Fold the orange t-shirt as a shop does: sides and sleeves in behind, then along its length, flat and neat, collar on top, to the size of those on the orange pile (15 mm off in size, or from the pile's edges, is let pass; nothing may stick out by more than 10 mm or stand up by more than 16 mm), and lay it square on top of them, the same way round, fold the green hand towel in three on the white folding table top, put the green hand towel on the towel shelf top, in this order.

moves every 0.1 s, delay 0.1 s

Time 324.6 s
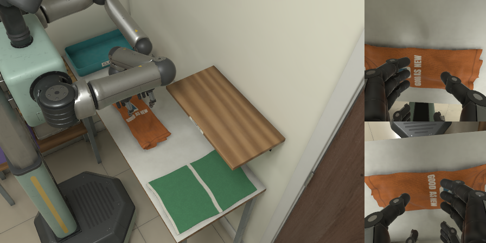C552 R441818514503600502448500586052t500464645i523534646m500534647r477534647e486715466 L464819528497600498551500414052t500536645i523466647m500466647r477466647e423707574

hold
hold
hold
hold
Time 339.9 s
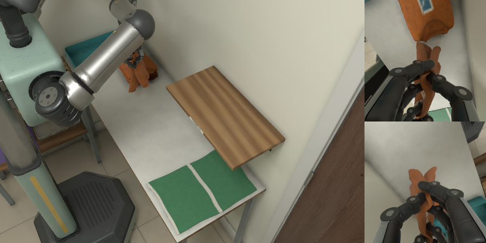C552 R452780549500600505400500491003t500493644i523497644m500513648r477503646e470677478 L449780575501600495600500510005t500509644i523506644m500487647r477497646e383686602

R508498507500489500500 L497498506500489500500e496495500
R507498507500490500500 L497498506500489500500
R506499507500491500500 L497499506500490500500
R505499506500492500500 L497499505500492500500
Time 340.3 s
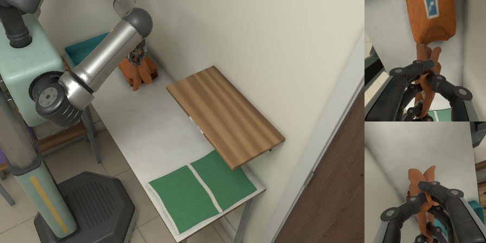C552 R455779553499600505403500475002t500494644i523497644m500514648r477503646e468677480 L448779578502600495597500526005t500509644i523506644m500487647r477497646e380684602

R505499505500493500500 L498499504500493500500
R505499504501494499500 L498499502500493500500
R502499502501496499500
R500499499 L499499499
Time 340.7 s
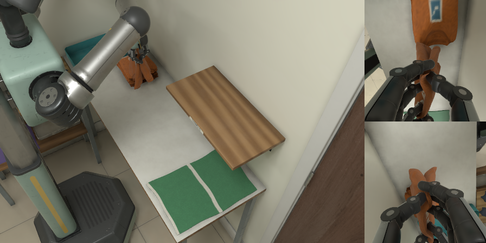C552 R457780556499600505406500465002t500494644i523497644m500514648r477503646e467677482 L448779580502600495593500536005t500509644i523506644m500487647r477497646e378685603

hold
R500499498500500500500
hold
hold
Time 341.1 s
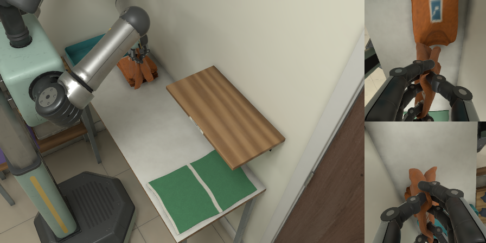C552 R457780556499600505407500464002t500494644i523497644m500514648r477503646e466677482 L448779580502600495593500536005t500509644i523506644m500487647r477497646e378685603

hold
R500499497 L500498497 B500500501
R501499496 L502498496 B501500502
R502499494500501500500 L503499496 B501501504
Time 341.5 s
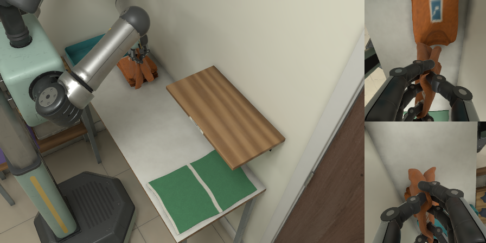C552 R457780556499600505407500464002t500494644i523497644m500514648r477503646e466677482 L448779580502600495593500536005t500509644i523506644m500487647r477497646e378685603

R503499493 L503499495500501500500 B501501505
R502499493500501500500 L503499494500502500500 B502501506
R503499492500502500500 L504499492 B502501508
R505499490500502500500 L506499491501502500500 B502501509
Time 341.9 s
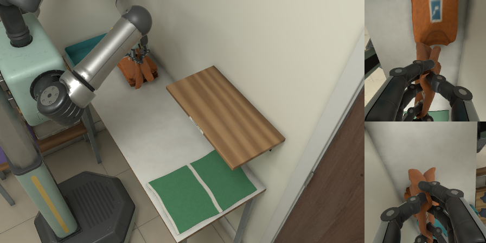C552 R457780556499600505407500464002t500494644i523497644m500514648r477503646e468677483 L448779580502600495593500536005t500509644i523506644m500487647r477497646e379685603

R505499489500502500500 L507499490 B502501510
R505498488501503500500e506497493 L508499489500502500500 B503501512
R506499487500503500500 L509499488500503500500 B503502513
R507499486500503500500 L509499487500503500500 B504502514
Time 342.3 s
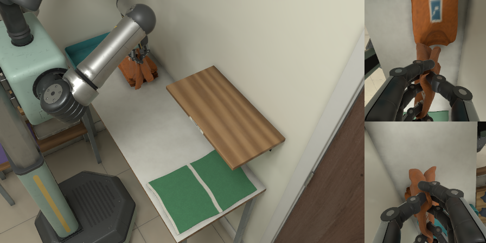C552 R457779556499600505406500465002t500494644i523497644m500514648r477503646e471676483 L448779580502600495593500536005t500509644i523506644m500487647r477497646e379685603

R508499485500503500500 L509499486500503500500 B504502515
R508499484500503500500 L511499486500503500500 B504502517
R509499482500504500500 L512499485500503499500 B504503518
R509499482500504500500 L511499484500504499500e516497492 B504503518
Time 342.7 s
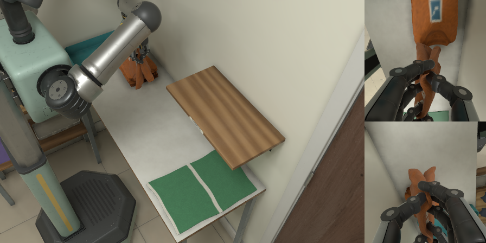C552 R458780556498600505406500465002t500494644i523497644m500514648r477503646e475675485 L448779580502600495593500536005t500509644i523506644m500487647r477497646e379684602

R509499481500504500500 L512499482500504500500 B504503519
R509499481500504500500 L513498482500504500500 B505502520
R510499480500504500500 L514498481500504500500 B505503521
R511499479500504500500 L515499481500504500500 B505503522
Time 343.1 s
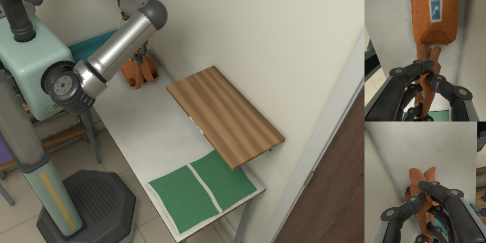C552 R458779556499600505406500465002t500494644i523497644m500514648r477503646e480674487 L448779580502600495593500536005t500509644i523506644m500487647r477497646e379683602

R511500478500504500500 L515499480500504500500 B505503522
R510499479500505500500e511497484 L514499481500505500500 B506503522
R511499477500505500500e511497483 L515499479500505500500 B506503523
R511499478500505500500e513499482 L515499480500504499500 B506503524
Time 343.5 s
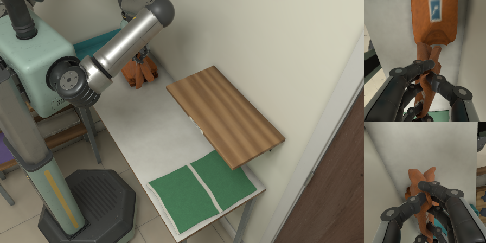C552 R458779556499600505406500465002t500494644i523497644m500514648r477503646e486673490 L448779580501600495593500536005t500509644i523506644m500487647r477497646e379683601

R512500477500505500500e513500482 L516499479500505499500 B506503525
R512499477500505500500 L516499479500505500500 B506504524
R511499477499504500500 L515499480500505500500 B505504524
R511499477499505500500 L516499479500505500500 B506504525
